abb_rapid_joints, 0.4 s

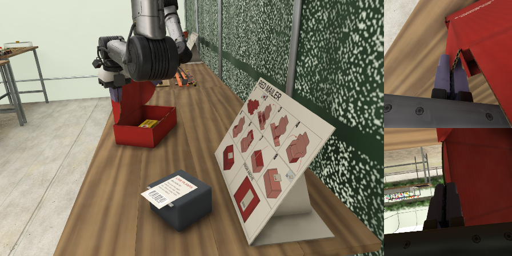R joints 3 57 -104 111 -67 -67 -62, 103 -257 985, 74 20 -65, -26 96 0, 2. L joints -4 17 -59 112 3 -85 9, 207 11 998, 11 -13 -99, -79 -62 0, 2. Torso joints 681. Base. Camera -61 984 1277, 1 -92 -39, -100 1 -4
T_ROB_R: MoveAbsJ [2.7,56.9,-104.2,110.9,-66.8,-67.4,-62.3], vmax, fine, tool0;
T_ROB_R: g_MoveTo 2.4;
T_ROB_L: MoveAbsJ [-4.4,17.1,-59.2,111.7,3.2,-85.0,9.0], vmax, fine, tool0;
T_ROB_L: g_MoveTo 2.3;
Set_torso [680.9];
Set_base [0.0,0.0,0.0];

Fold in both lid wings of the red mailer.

T_ROB_R: MoveAbsJ [-5.9,42.8,-92.8,110.8,-53.0,-92.6,-58.2], vmax, fine, tool0;
T_ROB_R: g_MoveTo 0.0;
T_ROB_L: MoveAbsJ [-14.6,7.7,-53.0,109.5,-13.0,-86.2,34.6], vmax, fine, tool0;
T_ROB_L: g_MoveTo 0.1;
